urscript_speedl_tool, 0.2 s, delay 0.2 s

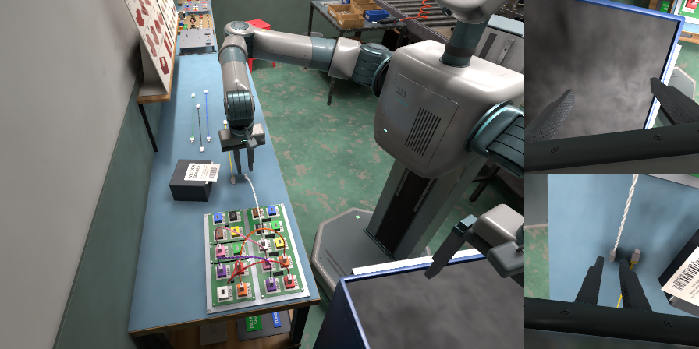R -62 657 705, 0 99 14, -97 3 -24, 27. L 308 446 170, 0 100 0, -47 0 88, 128. Base. Camera 1509, -1 70 72, 100 1 0

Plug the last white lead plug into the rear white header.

speedl(in_tool([-0.001, 0.000, 0.019, 0.00, 0.00, 0.00]), a=5) # right
rq_move(201) # right
speedl(in_tool([0.000, 0.000, 0.000, 0.00, 0.00, 0.00]), a=5) # left
rq_move(0) # left
set_base([0.000, 0.000, 0.00])
